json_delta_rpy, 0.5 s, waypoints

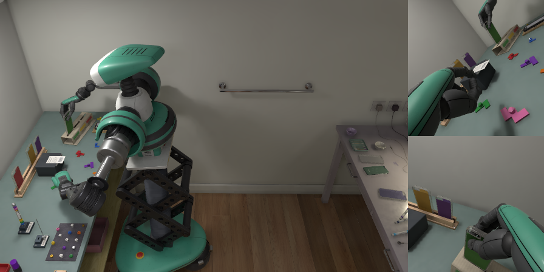R 492 -267 157, 12 50 -86, 99 4 16, 0, tips 16 42 124, 22 55 126, 4 52 125, -12 48 122, -27 51 109. L 369 144 74, 29 -41 -87, -50 71 -50, 0, tips 33 -78 94, 29 -110 121, 5 -40 64, -10 -37 58, -22 -37 54. Base. Camera -348 1343 1322, 4 -79 -61, -100 -5 0

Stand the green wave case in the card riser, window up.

{"right": {"position": {"x": 0.2, "y": 0.0, "z": -4.6}, "rotation": {"roll": -0.1, "pitch": 0.0, "yaw": 0.1}, "thumb": {"thumb_x": 1.4, "thumb_y": 16.9, "thumb_z": -7.4}, "index": {"index_x": -1.0, "index_y": -9.8, "index_z": -3.9}, "middle": {"middle_x": -0.4, "middle_y": -3.2, "middle_z": -1.8}, "ring": {"ring_x": 0.3, "ring_y": -1.6, "ring_z": -0.7}, "little": {"little_x": -0.2, "little_y": -0.2, "little_z": -0.1}}, "left": {"position": {"x": 0.7, "y": -0.4, "z": -0.2}, "thumb": {"thumb_x": 0.0, "thumb_y": -0.1, "thumb_z": 0.6}, "index": {"index_x": -0.2, "index_y": 0.8, "index_z": 0.3}, "middle": {"middle_x": 0.0, "middle_y": 0.5, "middle_z": 0.3}, "ring": {"ring_x": -0.1, "ring_y": -0.1, "ring_z": -0.3}, "little": {"little_x": -0.7, "little_y": 0.7, "little_z": 1.8}}, "base": {"forward": 0.0, "left": -0.4, "turn_left": 0.0}}
